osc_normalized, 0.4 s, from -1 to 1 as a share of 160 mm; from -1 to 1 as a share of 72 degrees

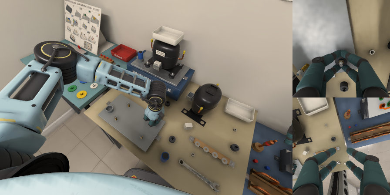R 315 -389 1034, 0 1 -100, -62 -79 -1, 24, tips 19 -20 131, 19 20 131, -19 20 131, -19 -20 131. L 387 39 831, 0 0 -100, 79 -61 0, 0, tips 19 4 131, 19 -6 131, -19 -7 131, -19 7 131. Base. Camera 125 15 1379, 58 13 -80, 22 -97 0

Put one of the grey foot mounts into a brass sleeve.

[0.000, 0.000, 0.000, 0.000, 0.000, 0.000, 0.57, 0.000, 0.000, 0.000, 0.000, 0.000, 0.000, 0.000, 0.000, 0.000, 0.000, 0.000, 0.000, 0.004, 0.001, -0.011, 0.000, 0.000, 0.000, 0.76, -0.003, 0.114, 0.011, 0.000, -0.124, 0.022, 0.000, -0.111, 0.016, 0.000, 0.118, 0.020, 0.000, 0.000, 0.000]
